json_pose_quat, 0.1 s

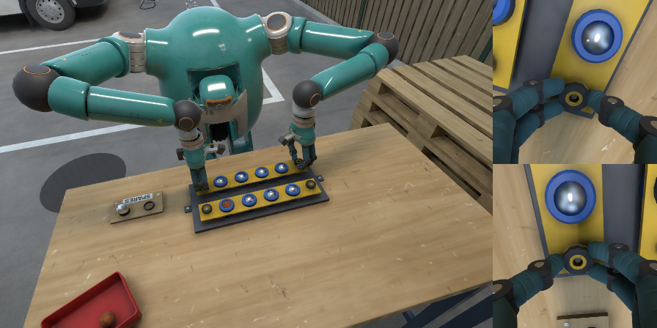R 365 -106 907, 0 -1 -100, 100 -5 0, 20, tips 0 -18 145, 12 20 147, -12 19 146. L 365 204 906, 0 0 -100, -95 -30 0, 20, tips 0 20 145, 12 -17 146, -12 -17 146. Base. Camera 924 -73 1493, -70 14 -70, 24 97 -5
{"right": {"position": [0.365, -0.106, 0.907], "rotation": [0.002, 0.726, 0.688, -0.004], "gripper": 0.020, "thumb": [0.000, -0.018, 0.145], "index": [0.012, 0.020, 0.147], "middle": [-0.012, 0.019, 0.146]}, "left": {"position": [0.365, 0.204, 0.906], "rotation": [0.001, 0.806, -0.592, -0.002], "gripper": 0.020, "thumb": [0.000, 0.020, 0.145], "index": [0.012, -0.017, 0.146], "middle": [-0.012, -0.017, 0.146]}, "base": [0.000, 0.000, 0.000]}

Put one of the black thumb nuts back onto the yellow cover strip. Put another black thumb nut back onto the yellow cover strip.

{"right": {"position": [0.366, -0.105, 0.906], "rotation": [0.003, 0.879, 0.476, -0.003], "gripper": 0.006, "thumb": [0.000, -0.007, 0.141], "index": [0.012, 0.009, 0.143], "middle": [-0.012, 0.009, 0.143]}, "left": {"position": [0.366, 0.204, 0.906], "rotation": [0.000, 0.624, -0.782, -0.002], "gripper": 0.004, "thumb": [0.000, 0.001, 0.137], "index": [0.012, -0.005, 0.141], "middle": [-0.012, -0.005, 0.141]}}
